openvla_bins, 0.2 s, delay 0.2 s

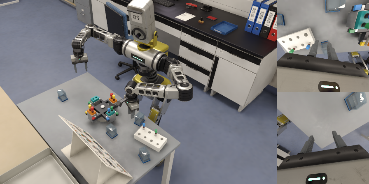R -410 -158 1781, -2 77 64, -95 18 -24, 62. L -44 135 1496, -2 76 64, -42 -59 69, 30. Base. Camera 1202, 2 -77 -64

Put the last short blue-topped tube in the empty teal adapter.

128 128 128 128 128 128 144 148 138 127 128 128 128 69 128 128 128
